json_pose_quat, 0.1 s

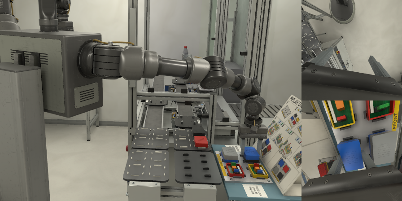R 562 -621 35, 0 0 -100, -49 87 0, 55. L 375 293 437, 0 0 -100, 0 100 0, 110. Base. Camera -732 -928 598, 82 52 -26, 54 -84 2
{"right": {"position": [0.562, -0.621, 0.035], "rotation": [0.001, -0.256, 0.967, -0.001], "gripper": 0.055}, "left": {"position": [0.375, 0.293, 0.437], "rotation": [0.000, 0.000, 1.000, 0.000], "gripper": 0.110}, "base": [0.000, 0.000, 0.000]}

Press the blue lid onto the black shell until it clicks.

{"right": {"position": [0.563, -0.621, 0.030], "gripper": 0.066}, "left": {"position": [0.375, 0.292, 0.437]}}
